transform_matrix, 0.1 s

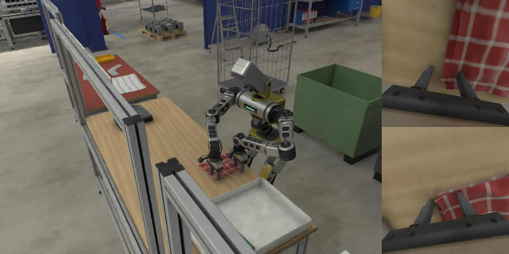R 493 121 822, 0 0 -100, -10 -99 0, 56. L 336 152 818, 1 1 -100, -11 -99 -1, 56. Base. Camera 1315 1222 1977, -45 -73 -51, -83 55 -6
right matrix: 0.995 -0.103 0.003 0.493 -0.103 -0.995 -0.002 0.121 0.003 0.002 -1.000 0.822; gripper: 0.056
left matrix: 0.994 -0.108 0.006 0.336 -0.108 -0.994 0.006 0.152 0.005 -0.006 -1.000 0.818; gripper: 0.056
base: 0.000 0.000 0.000

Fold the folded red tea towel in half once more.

right matrix: 0.995 -0.103 0.004 0.493 -0.103 -0.995 -0.002 0.121 0.004 0.002 -1.000 0.822
left matrix: 0.994 -0.108 0.005 0.336 -0.108 -0.994 0.006 0.156 0.004 -0.006 -1.000 0.818
